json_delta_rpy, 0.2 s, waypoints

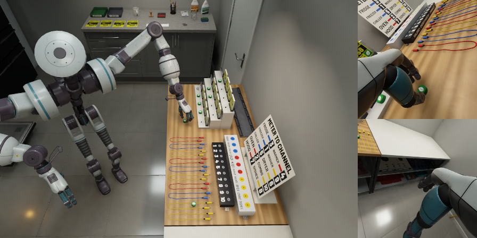R 579 -308 1097, 0 0 -100, 100 0 0, 119, tips 21 -14 152, 30 130 154, 6 130 155. L 422 631 892, 5 0 -100, -99 -11 -5, 37, tips 21 -29 153, 30 -86 154, 6 -87 154. Base. Camera 1318 -200 2194, -52 44 -73, 64 77 1

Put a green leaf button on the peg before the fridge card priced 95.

{"right": {"position": {"x": -0.2, "y": 0.2, "z": -0.2}}, "left": {"position": {"x": -1.8, "y": -2.4, "z": -19.4}, "rotation": {"roll": 0.0, "pitch": 0.1, "yaw": 0.0}, "grip": 0.23, "thumb": {"thumb_x": 0.0, "thumb_y": -6.0, "thumb_z": 0.0}, "index": {"index_x": -1.0, "index_y": 4.0, "index_z": 0.0}, "middle": {"middle_x": 0.0, "middle_y": 5.0, "middle_z": 0.0}}}
